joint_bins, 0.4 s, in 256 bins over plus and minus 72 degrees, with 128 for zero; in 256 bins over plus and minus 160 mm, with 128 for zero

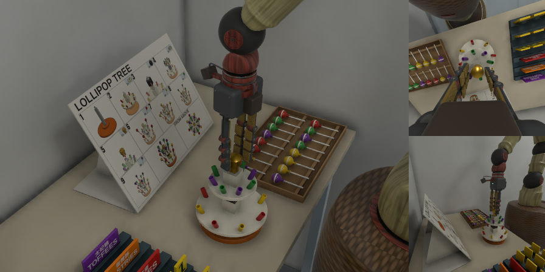R joints -16 -12 35 118 0 38 -161, 390 105 190, 1 0 -100, 5 100 0, 41. Torso joints 244. Base. Camera -51 712 788, 53 -61 -59, -76 -65 0

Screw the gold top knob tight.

128 128 128 128 128 128 128 57 128 128 128 128
